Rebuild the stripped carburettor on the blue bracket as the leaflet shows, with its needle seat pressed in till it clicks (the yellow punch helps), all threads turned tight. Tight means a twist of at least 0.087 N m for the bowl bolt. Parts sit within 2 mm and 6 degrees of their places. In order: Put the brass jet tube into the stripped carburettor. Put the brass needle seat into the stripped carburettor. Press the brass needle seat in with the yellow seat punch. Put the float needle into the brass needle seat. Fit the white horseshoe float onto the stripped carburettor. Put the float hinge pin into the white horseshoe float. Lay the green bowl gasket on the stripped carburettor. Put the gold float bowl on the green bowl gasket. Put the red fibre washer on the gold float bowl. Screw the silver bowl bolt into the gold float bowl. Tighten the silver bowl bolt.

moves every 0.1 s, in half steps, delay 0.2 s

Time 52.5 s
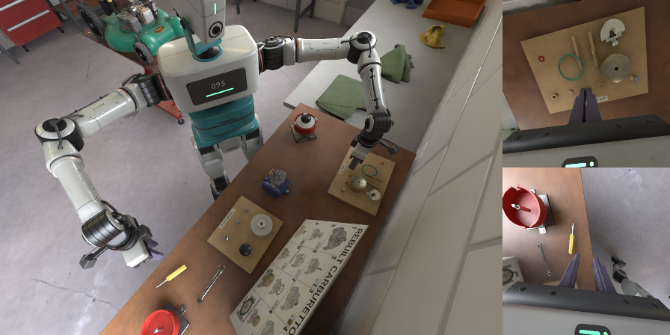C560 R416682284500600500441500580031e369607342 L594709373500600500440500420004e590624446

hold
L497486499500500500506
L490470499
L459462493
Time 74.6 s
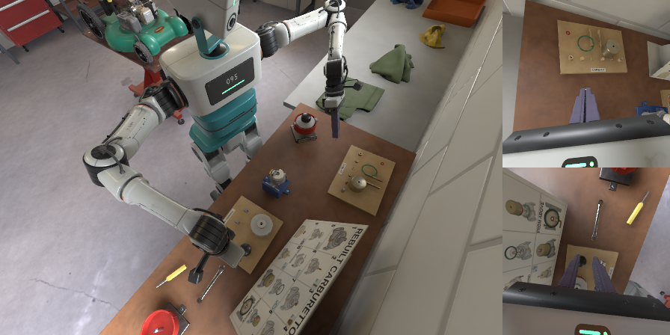C560 R479682282500600500415499552031e410607319 L579692404517587454457464417001e576623506

B500500558
B500500549
B500500539
R497500499 B500500527
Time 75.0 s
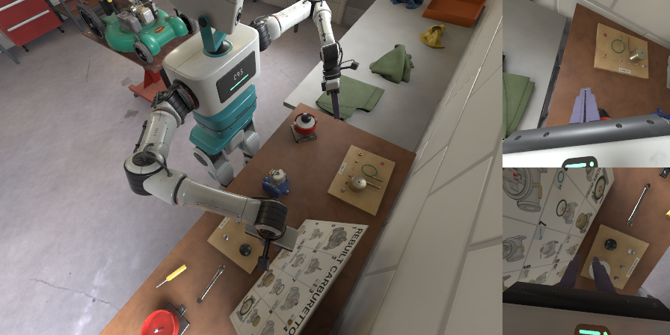C560 R510682290499600500406499535031e436607313 L584692429525587458474464410001e561624530

L499500498 B500500514
R496500498 L500500496
hold
hold
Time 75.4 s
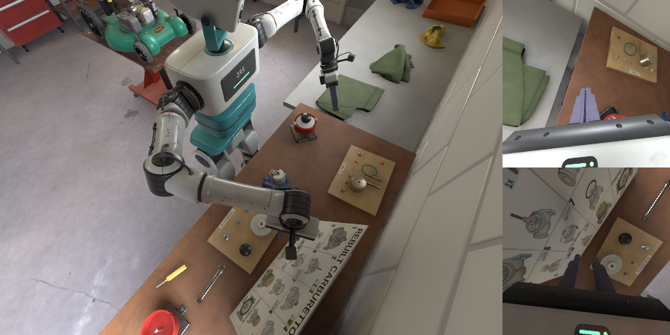C560 R520682294499600500404499528031e448607312 L585692438528587460481464409001e553623539

hold
hold
L489496485498498504500
L477490467492498507500
L463482436486496512500
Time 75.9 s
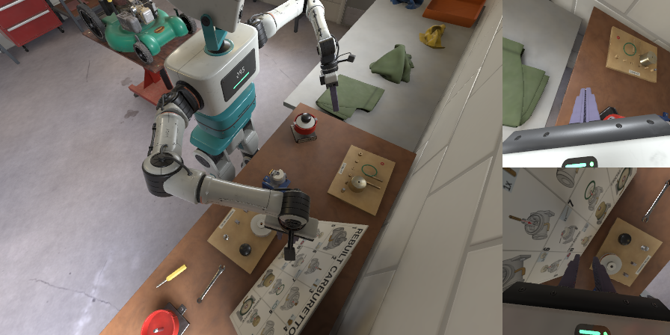C560 R519682294500600500404500528031e447607312 L585693438528587460480464409001e553623538

L452476408479494519500
L445474391474492524500e539480439
L444470385472492528500e537480435
L440468382471492530500e535490432
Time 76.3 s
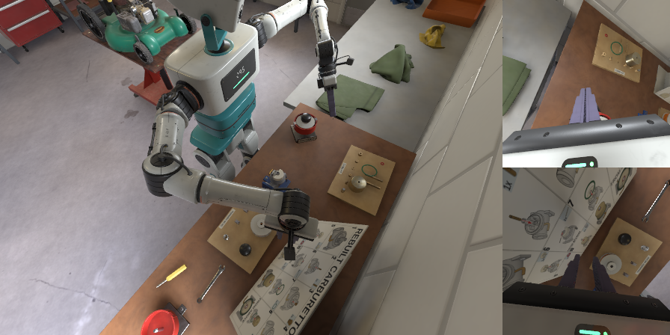C560 R519682294500600500404500528031e447607312 L577689424521585452487454412001e558621531

L435470385470492533500e531504434
L428470389469492534500e526506437
L423470394470492536500
L417472398470494536500
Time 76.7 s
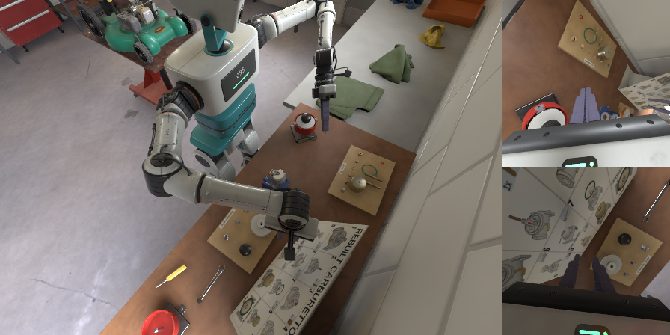C560 R519682294500600500404500528031e447607312 L564682399507577436506436424001e566618516

L411476404470494536500
L404486417472496536500
L402500434475496533500
L407526470477496532500
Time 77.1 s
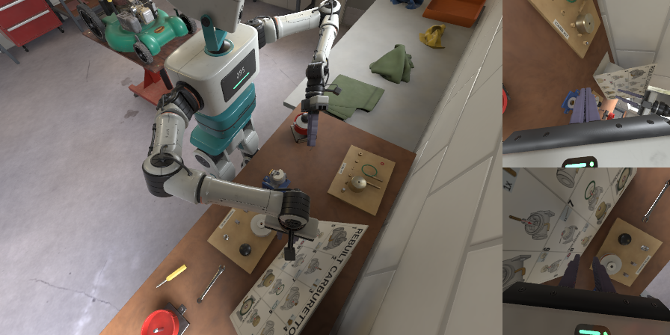C560 R519682294500600500404500528031e447607312 L545677376492560421529425440001e571624501

L416550502479498528500
L434558513482500524500
L448554509486500520500e451616528
L466538496493500511500e459586512
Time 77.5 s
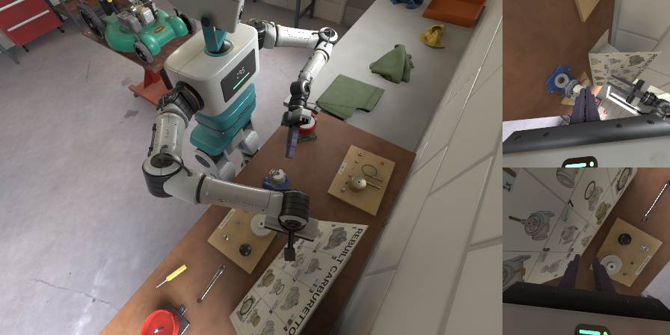C560 R519682294500600500404500528031e447607312 L524682368481543412548426453001e570649495

L480518486
L490508487
hold
hold
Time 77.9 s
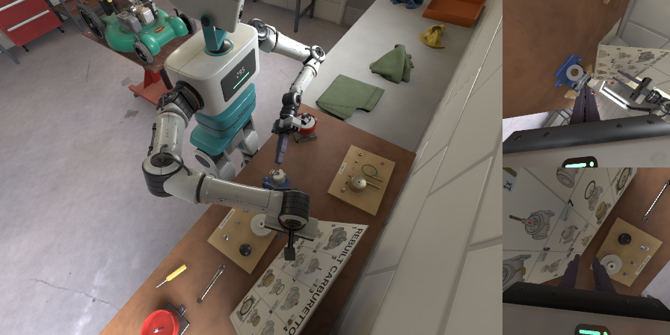C560 R519682294500600500404500528031e447607312 L516690367477535409555428458001e562667497

hold
hold
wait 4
L497500495
L492500491e489520493
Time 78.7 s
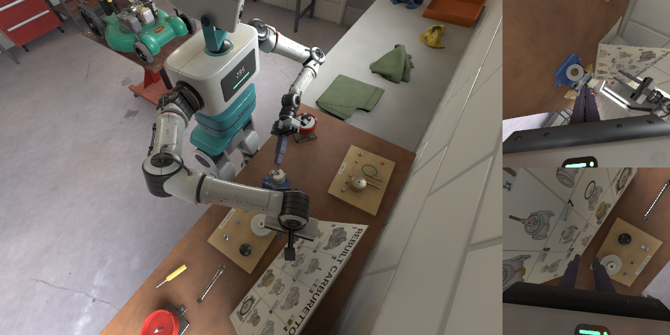C560 R519682294500600500404500528031e447607312 L515690367477535409555428458001e562668496

L492500491
L496500493
L494500494e491516496
L495500496
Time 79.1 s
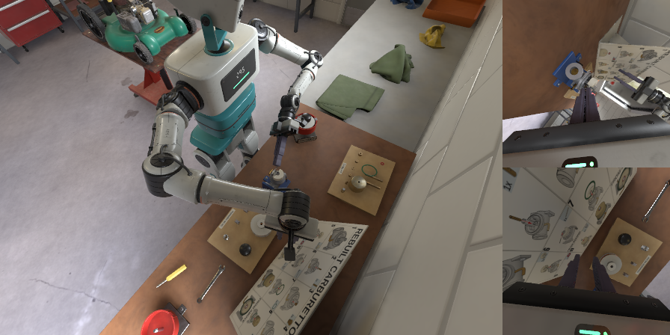C560 R519682294500600500404500528031e447607312 L514690365477536409555428458001e560670495

hold
hold
L498500497
L494500494e488520495
L492500491
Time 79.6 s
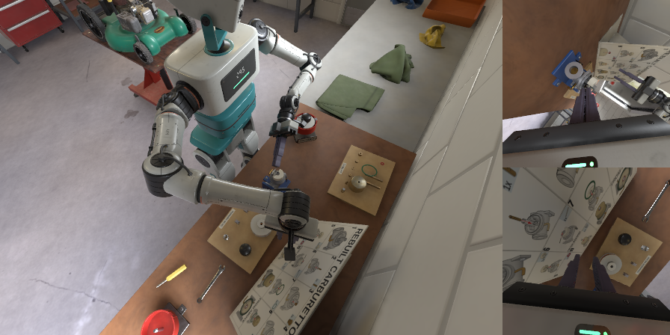C560 R519682294500600500404500528031e447607312 L513690364477536409555428458001e559673494

L492500491
L493500492e485518495
L494500494
L497500495
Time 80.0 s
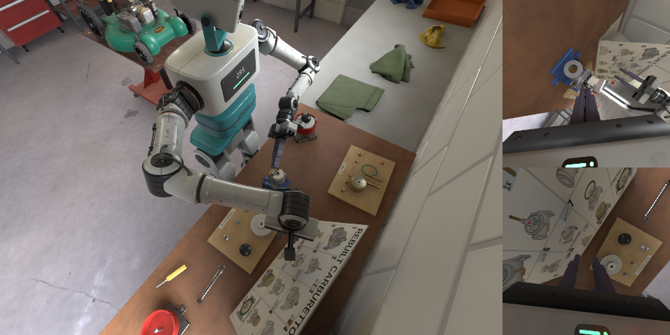C560 R519682294500600500404500528031e447607312 L512690363477536409555428458001e557676492

hold
L500500500
hold
L500500500498498501512
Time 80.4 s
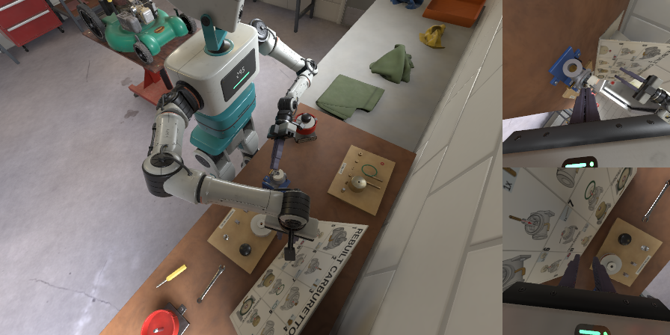C560 R519682294500600500404500528031e447607312 L511690361477536409555428458001e555678491

L500500500
L500500500500500500500
hold
hold
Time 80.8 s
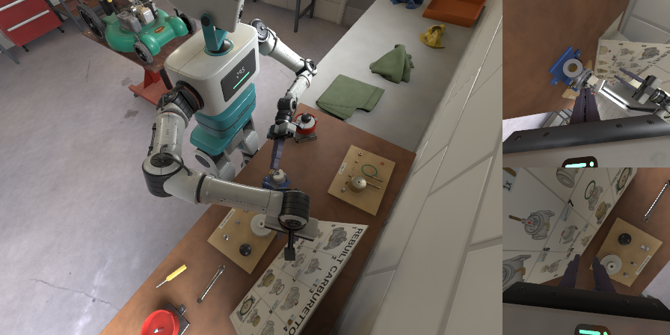C560 R519682294500600500404500528031e447607312 L511690362478535409556428459001e555679492

hold
hold
hold
L501500502
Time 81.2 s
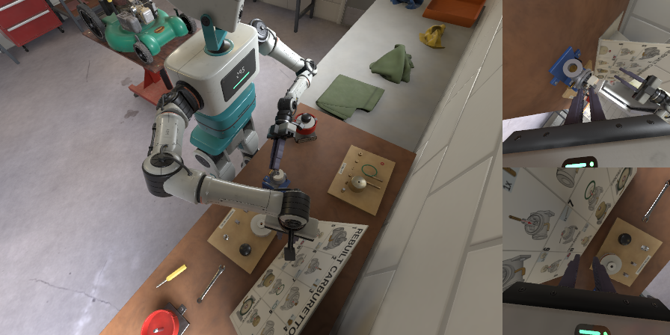C560 R519682294500600500404500528031e447607312 L511690362478535409556428459013e555679491

L506498506
L509496508
L511492503
L510490497
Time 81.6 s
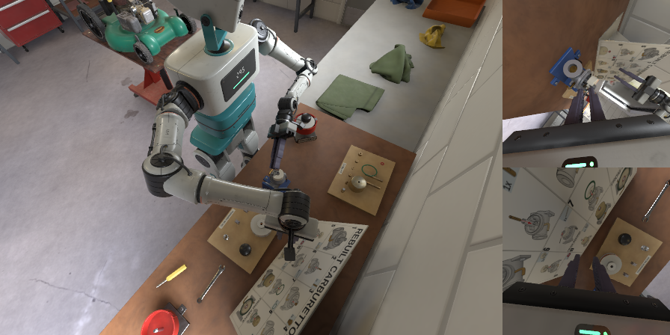C560 R519682294500600500404500528031e447607312 L512690362478535409556428459013e555678492

L504494495
L499498494
L496500493
L497500495
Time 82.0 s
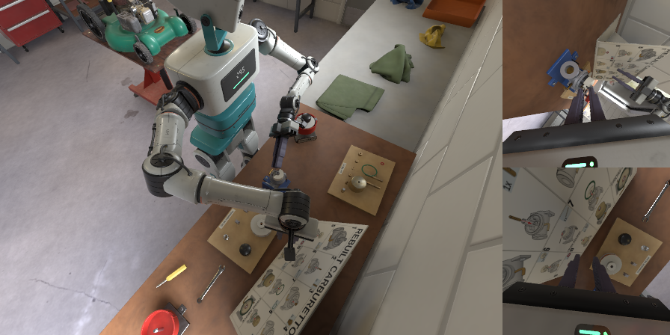C560 R519682294500600500404500528031e447607312 L514689362478535409556428459013e556676492

hold
L499500498
hold
hold
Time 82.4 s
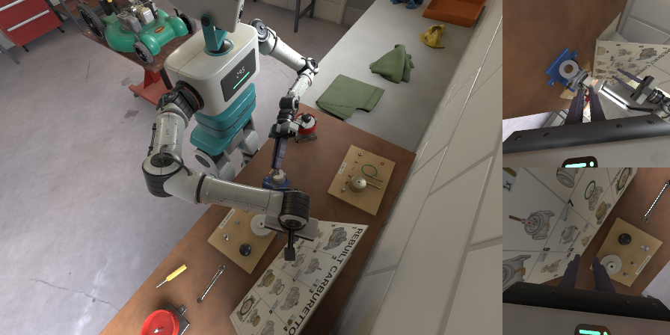C560 R519682294500600500404500528031e447607312 L513689361478535409556428459013e556677491

hold
hold
L511492515502500499500
L526482529502502496540
L555462536506506487540
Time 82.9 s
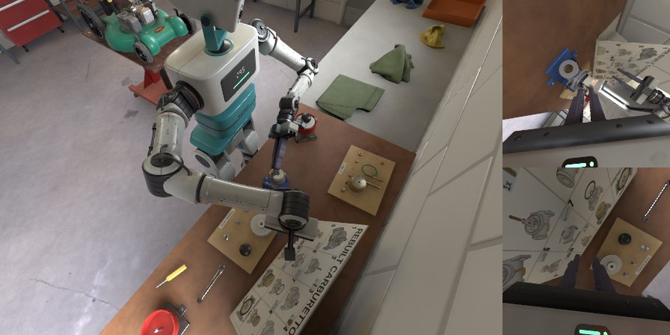C560 R519682294500600500404500528031e447607312 L513689361478535409556428459013e556677491

L581446537512508477540
L598438539517510470540
L605440544519512469530
L608452556521516468500
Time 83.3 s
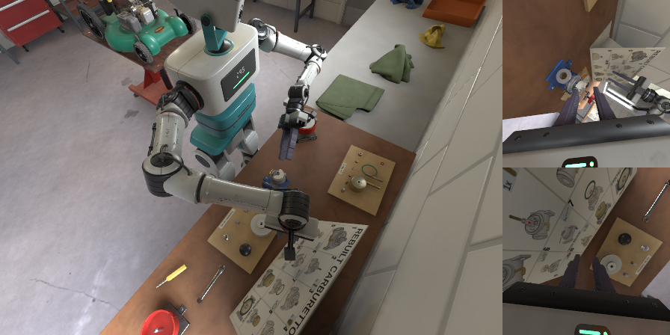C560 R519682294500600500404500528031e447607312 L525681368479542412547425453047e565661498

L604466570522518467500
L597488585521520468500e491448556
L589510599521522468500
L584526607523522468500
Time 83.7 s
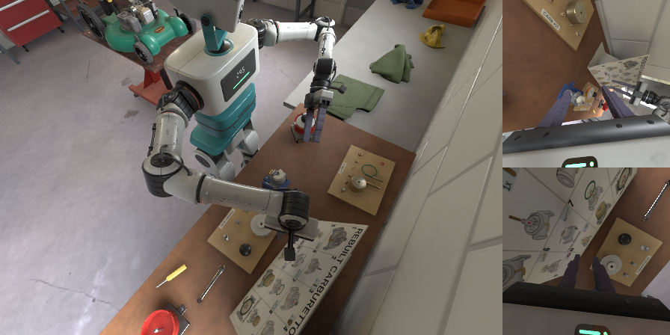C560 R519682294500600500404500528031e447607312 L549670381482560422521425437077e569639507

L580538608524524470500
L579544607524524470500
L580550604525524472500
L585552601525524474500
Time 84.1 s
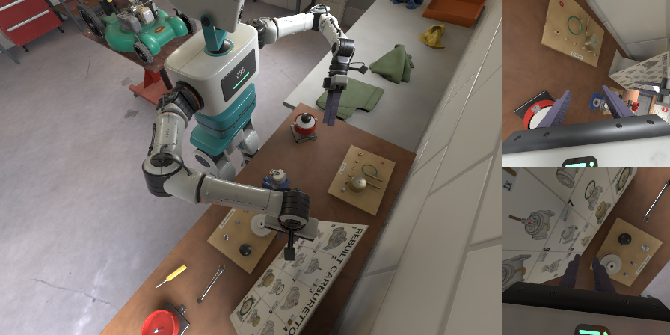C560 R519682294500600500404500528031e447607312 L568674404487575436492434425077e565634520

L587550596524524477500e491492517
L578542584520520482500e495496507
L565534566515516487500e500500500
L546524545513510490500
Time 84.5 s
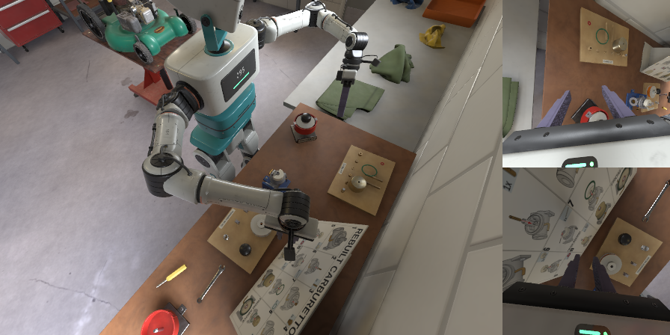C560 R519682294500600500404500528031e447607312 L586685426492587452466452419077e562633527

L529512527508506493500
L514506513
hold
hold
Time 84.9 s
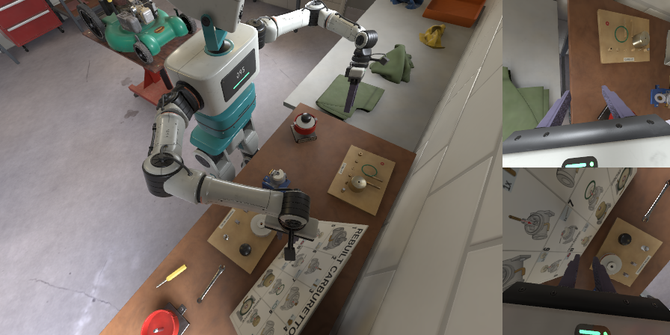C560 R519682294500600500404500528031e447607312 L597690437494592460456462419077e561633527

hold
hold
hold
L499500498
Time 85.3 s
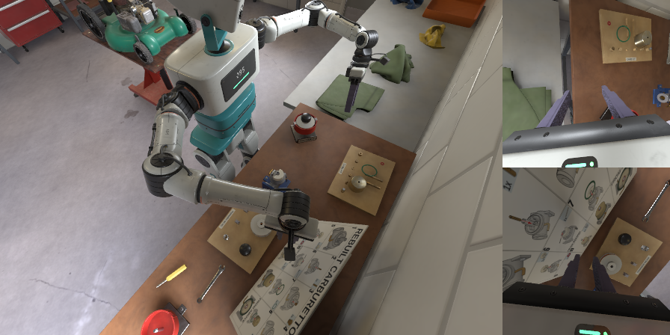C560 R519682294500600500404500528031e447607312 L598690437495592461456462419077e561633527

hold
hold
hold
B500500496
B500500487
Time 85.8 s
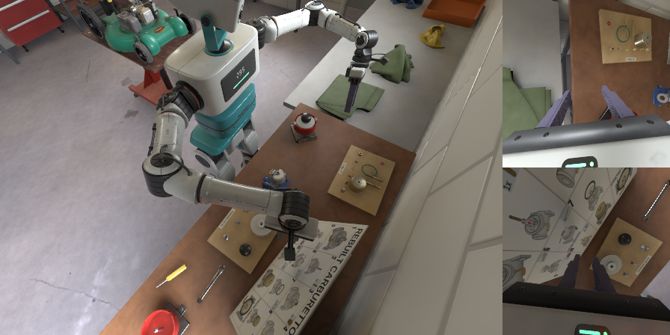C560 R519682294500600500404500528031e447607312 L598690437495592461456462419077e561633527

B500500473
R496500498 L501500497 B500500459
L500500496 B500500448
B500500439
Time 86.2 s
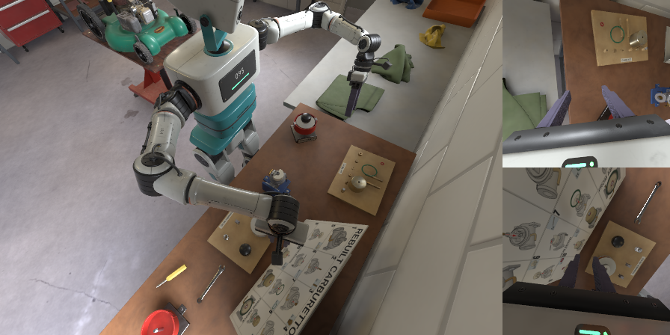C560 R511682290500600500406500534031e442607313 L597690429492592461451462421077e565633523

B500500433
R498500501 B500500429
B500500428
B500500431
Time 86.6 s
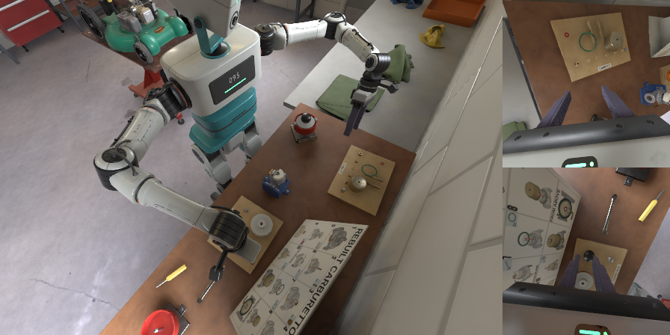C560 R480682282500600500414500551031e418607317 L592690400485592463437462432077e578633500

R500500500 B500500436
L500500500 B500500444
B500500455
R503500501 B500500467
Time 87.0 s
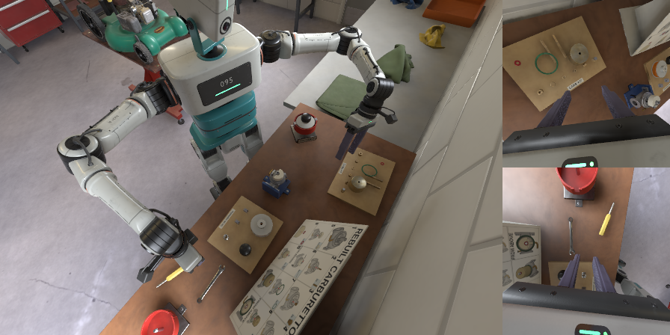C560 R445682280500600500427500568031e391607327 L580690372478592467424463447077e587633472

L501500502 B500500480
R504500500 L502500503
hold
L503500501
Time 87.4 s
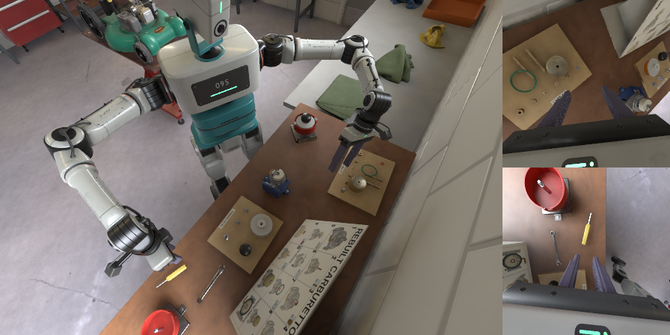C560 R431682281500600500433500574031e379607335 L573690361475592469419463454077e590633457

hold
hold
hold
hold
L521502504501504497500
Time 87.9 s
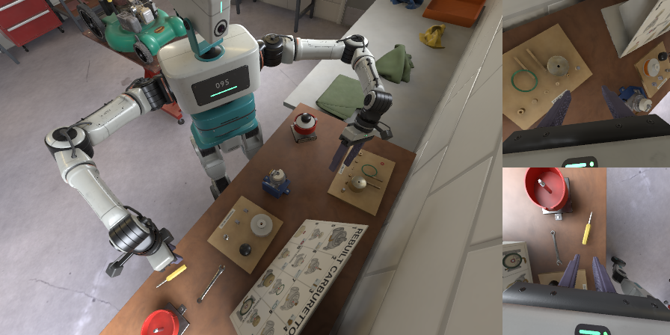C560 R432682281500600500433500574031e380607334 L574690362475592469420462454077e590633458

L544506509502508492500
L572512517505512485500
L594518524510518481500
L607522526510522478500
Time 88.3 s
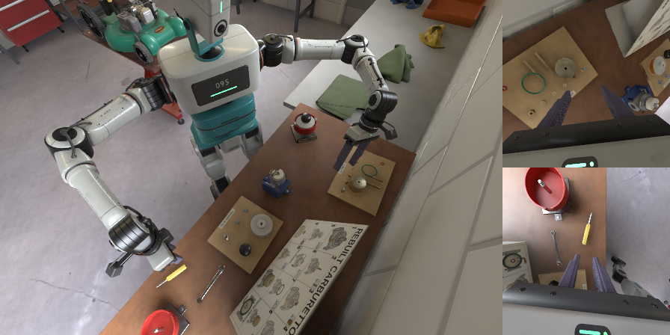C560 R432682281500600500433500574031e380607334 L580691363478593471416467457077e590633458

L606530525512524477500
L592544516511522480500
L572552505509518483500
L542546501506512487500e497506479
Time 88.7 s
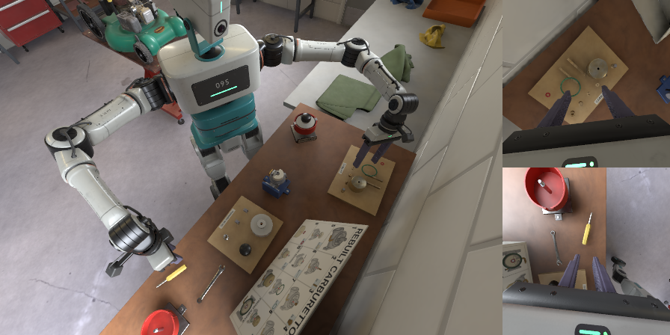C560 R432682281500600500433500574031e380607334 L603697369488598482406483470077e589634454

L514534501e499502494
L502518499
hold
hold
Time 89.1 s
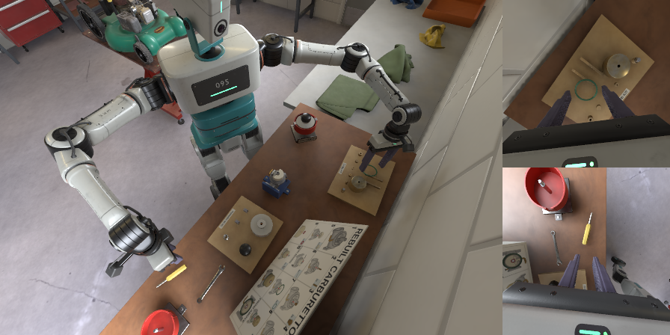C560 R432682281500600500433500574031e380607334 L611706369494599487403491477077e589635449

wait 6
L501500502
hold
hold
hold
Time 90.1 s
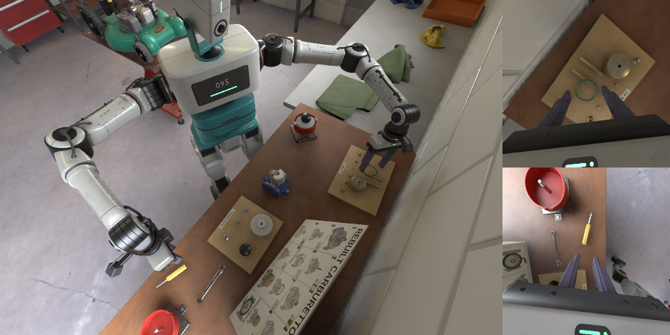C560 R432682281500600500433500574031e380607334 L611706369494599486403491476077e589636449

L499508498499500498500
L499516498
L500520500
L499516498
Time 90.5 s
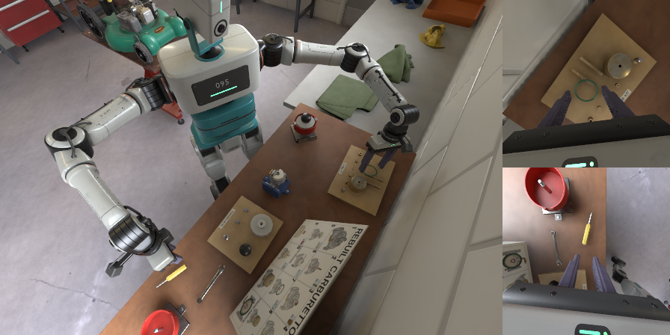C560 R432682281500600500433500574031e380607334 L611707369495599486403492477077e589636449

L499508498
hold
hold
L500502500500500500497
hold
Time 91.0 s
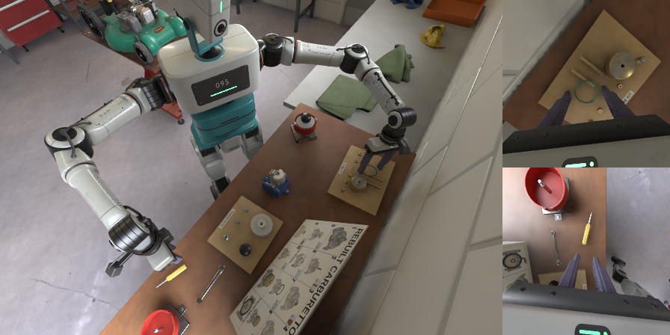C560 R432682281500600500433500574031e380607334 L611710369495599486403492476077e589637449

hold
hold
hold
L500502500498500501497
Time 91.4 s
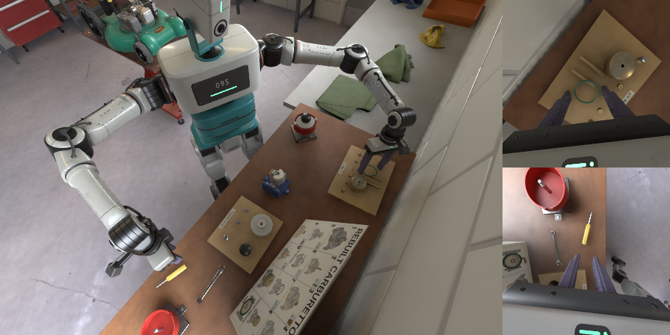C560 R432682281500600500433500574031e380607334 L611710369496599486403492476077e589637449

hold
L500502500500500500497
hold
L499502498500500500497
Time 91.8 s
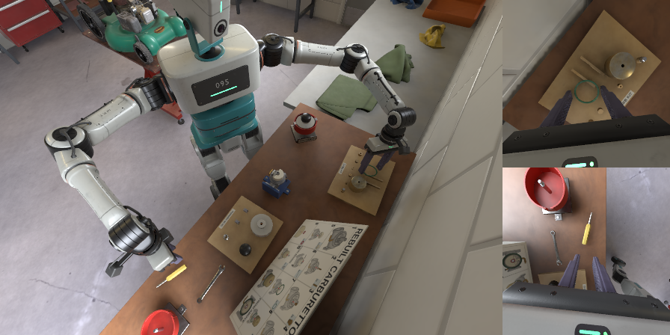C560 R432682281500600500433500574031e380607334 L611710369496599485403492476071e589637449

hold
L499502498500500500497
hold
L500500500499502503497
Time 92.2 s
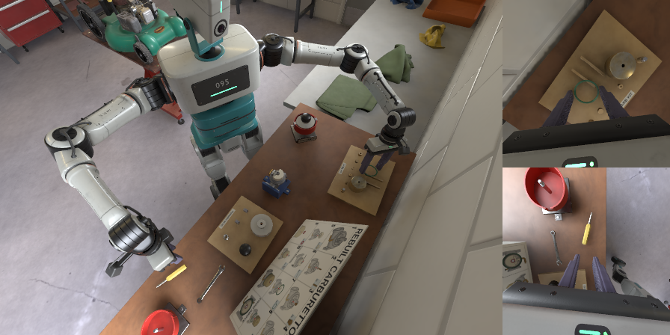C560 R432682281500600500433500574031e380607334 L611710369496599486403493476065e589637449

hold
L500502500500500500497
hold
hold
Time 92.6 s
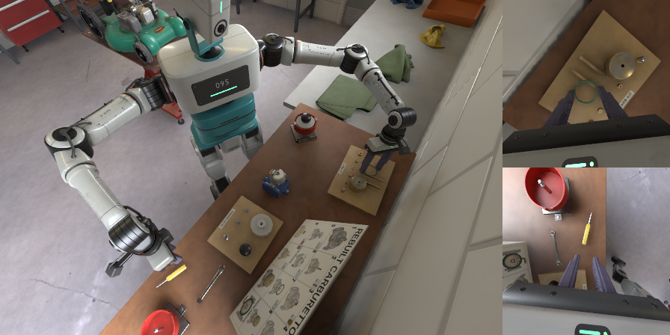C560 R432682281500600500433500574031e380607334 L611710369495599485403492477061e589637449

hold
L498484501
L491466500501496502500
L462452498501490502500
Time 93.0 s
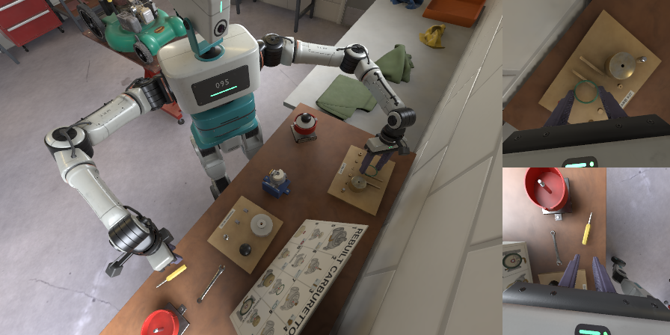C560 R432682281500600500433500574031e380607334 L611710369496599486403492477061e589637449

L427446498503486501500
L402452498505482501500
L387462500505478501500e501486497
L381468497505476501500e500482488
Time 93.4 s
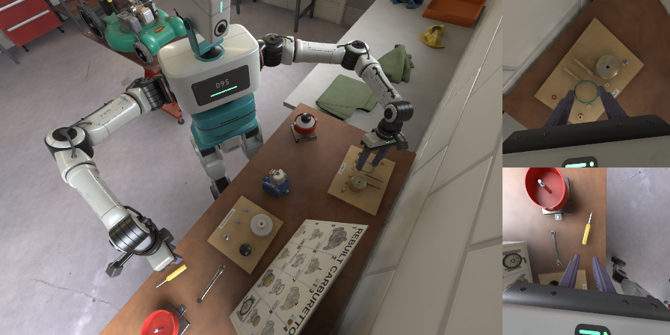C560 R432682281500600500433500574031e380607334 L602700369496599486405492470061e589634451

L377472494506474503500
L376474492506474503500
L378474489508474502500
L378474484508474502500
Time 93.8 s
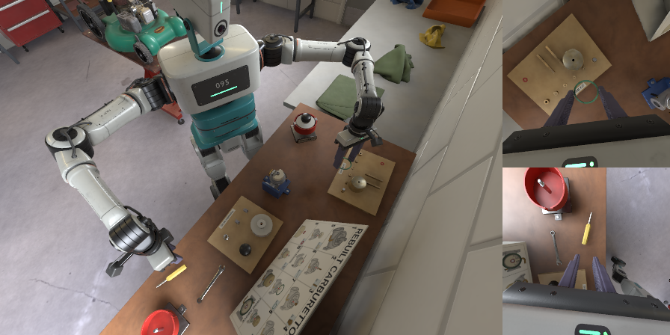C560 R432682281500600500433500574031e380608334 L576693368498599490412494453061e589631449

L378472480505474501500
L381470478505474501500e470482416
L382472475505474501500e463478411
L385476471505476501500e451478406
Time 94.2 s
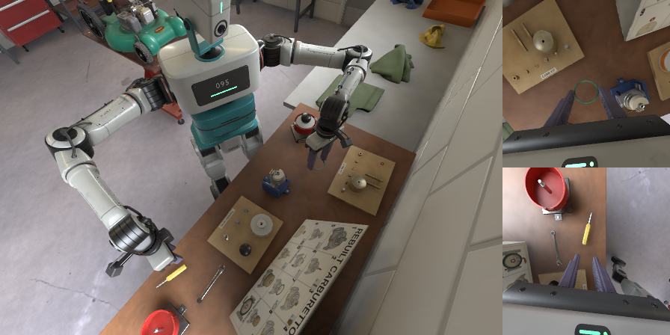C560 R432682281500600500433500574031e380607334 L549687365499600495423496436061e586630434

L392484472505478501500
L413500476503484501500
L436518484503488501500
L466528492501492502500
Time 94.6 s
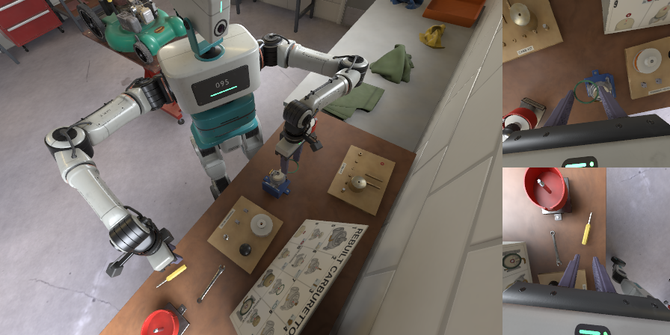C560 R432682281500600500433499574031e380607334 L524681359500600499436499423061e575625413

L488526495
L499516498
hold
hold
